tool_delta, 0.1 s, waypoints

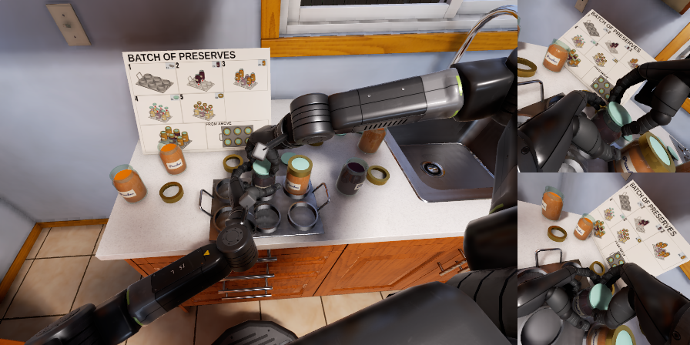R 12 451 404, 0 100 1, -65 0 76, 48, tips 15 17 124, 24 79 125, 6 80 125, -10 43 56, -22 42 50. L 8 497 404, 64 28 72, 75 0 -66, 86, tips 15 4 124, 24 -97 125, 6 -97 125, -10 -40 66, -21 -39 60. Base. Head -20 50. Camera 566, 0 76 64, 100 0 0

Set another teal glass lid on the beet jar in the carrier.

R500500503500501501486t503534490i498483497m499482495r500499500l500500500 L501500500500500500499t500500500m500499500r500500499l500500500 B500500500 E501500
